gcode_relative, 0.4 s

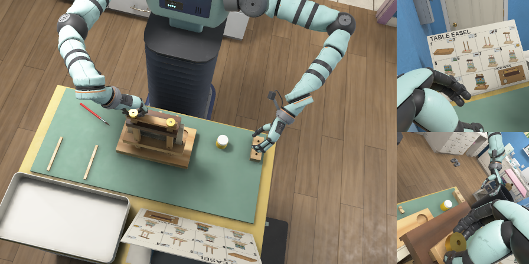R 541 -54 323, 0 0 -100, -28 96 -1, 24, tips 13 21 105, 20 57 105, 6 57 106. L 494 351 221, 19 -58 -79, -98 -15 -13, 34, tips 12 -16 104, 20 -62 105, 6 -63 105. Base. Camera 999 161 1312, -41 -1 -91, -21 97 9

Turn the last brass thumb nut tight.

T1 G91 G1 X0.0 Y0.1 Z-0.1 A0.0 B0.2 C-42.3 S4.7
T1 M100 (thumb) 1.6 21.1 -8.0
T1 M100 (index) -1.7 -10.5 -3.2
T1 M100 (middle) -0.8 -11.0 -4.7
T2 G91 G1 X-0.3 Y-0.9 Z0.4 A0.0 B0.0 C0.0 S34.8
